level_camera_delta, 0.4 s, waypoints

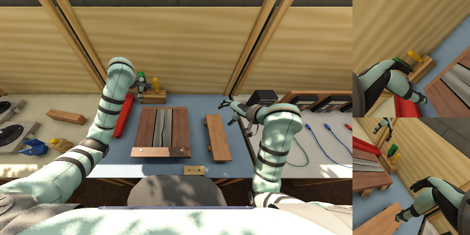R 213 410 303, -18 96 22, -35 -27 90, 70, tips 13 -1 105, 18 81 106, 3 83 105. L -161 400 429, 0 100 -1, 0 -1 -100, 70, tips 13 1 105, 18 -81 106, 4 -83 105. Base. Head 0 52. Camera 1455, 0 81 58, 100 0 0

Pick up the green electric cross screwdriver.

R499511488517473510505t500496499i500502499m500500500 L477477585501500500505t500504499i500498499m500500500 E501499
